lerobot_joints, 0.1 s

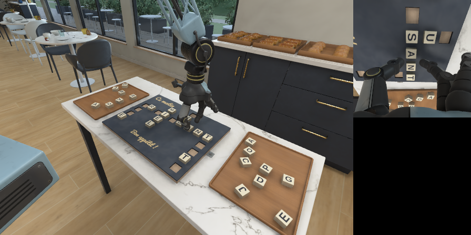R joints 11 41 -19 112 24 30 -24, 607 -266 62, 0 -1 -100, 93 -37 1, 38, tips 0 -32 176, 30 121 160, 0 29 178, -30 122 160. Torso joints 547. Camera 58 -404 485, 76 29 -58, 36 -93 1
{"j1.pos": 10.9, "j2.pos": 41.0, "j3.pos": -18.6, "j4.pos": 112.4, "j5.pos": 23.7, "j6.pos": 29.9, "j7.pos": -24.1, "grip.pos": 25, "thumb_x.pos": 0.0, "thumb_y.pos": -32.2, "thumb_z.pos": 175.8, "index_x.pos": 30.3, "index_y.pos": 120.6, "index_z.pos": 160.4, "middle_x.pos": 0.0, "middle_y.pos": 29.2, "middle_z.pos": 178.1, "ring_x.pos": -30.3, "ring_y.pos": 121.7, "ring_z.pos": 159.8, "t1.pos": 546.6}

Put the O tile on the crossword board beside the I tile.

{"j1.pos": 14.2, "j2.pos": 41.0, "j3.pos": -19.7, "j4.pos": 110.2, "j5.pos": 23.4, "j6.pos": 32.3, "j7.pos": -24.5, "grip.pos": 25, "thumb_x.pos": 0.0, "thumb_y.pos": -31.5, "thumb_z.pos": 175.8, "index_x.pos": 30.3, "index_y.pos": 124.6, "index_z.pos": 157.4, "middle_x.pos": 0.0, "middle_y.pos": 29.4, "middle_z.pos": 178.0, "ring_x.pos": -30.3, "ring_y.pos": 123.3, "ring_z.pos": 158.5, "t1.pos": 546.5}
